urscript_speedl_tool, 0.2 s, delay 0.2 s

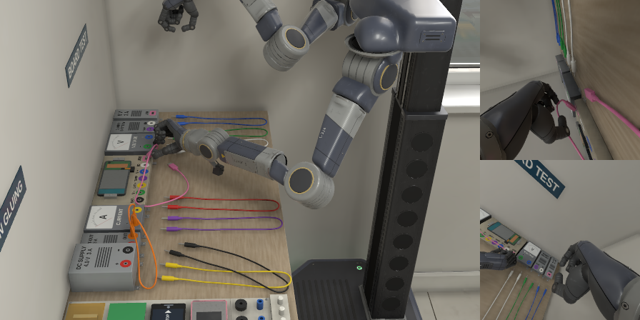R -162 659 1631, 0 100 0, -100 0 -3, 6, tips 17 32 106, 18 62 108, 6 43 74, -10 40 66, -21 39 60. L -239 939 1486, -91 42 5, 0 10 -99, 14, tips 17 -26 106, 17 -68 108, 6 -43 77, -10 -40 66, -21 -39 59. Base. Camera 999, 0 55 84, 100 -1 0

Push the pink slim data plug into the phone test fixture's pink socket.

speedl(in_tool([0.000, 0.000, 0.000, 0.00, 0.00, 0.00]), a=5) # right
rq_move(239) # right
set_thumb([0.000, 0.000, 0.000]) # right
set_index([0.000, 0.000, 0.000]) # right
set_middle([0.000, 0.000, 0.000]) # right
set_ring([0.000, 0.000, 0.000]) # right
set_little([0.000, 0.000, 0.000]) # right
speedl(in_tool([0.000, 0.000, 0.000, 0.00, 0.00, 0.00]), a=5) # left
rq_move(218) # left
set_thumb([0.000, 0.000, 0.000]) # left
set_index([0.000, 0.000, 0.000]) # left
set_middle([0.000, 0.000, 0.000]) # left
set_ring([0.000, 0.000, 0.000]) # left
set_little([0.000, 0.000, 0.000]) # left
set_base([0.000, 0.000, 0.00])
